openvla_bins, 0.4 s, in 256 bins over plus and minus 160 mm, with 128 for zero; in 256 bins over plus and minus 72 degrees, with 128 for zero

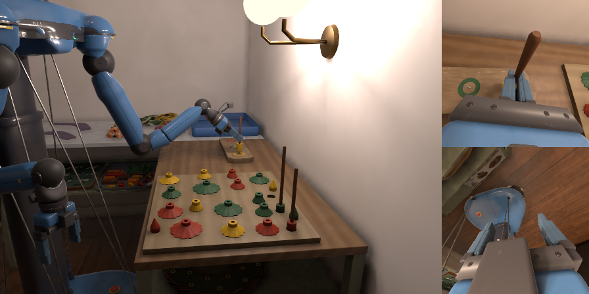R -442 280 839, -1 96 29, -31 27 -91, 94. L 88 -43 1415, 76 62 17, -2 29 -96, 9. Base. Camera 1276, 1 -96 -29

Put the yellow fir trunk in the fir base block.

128 128 128 128 128 128 255 128 135 131 128 128 128 0 128 128 128
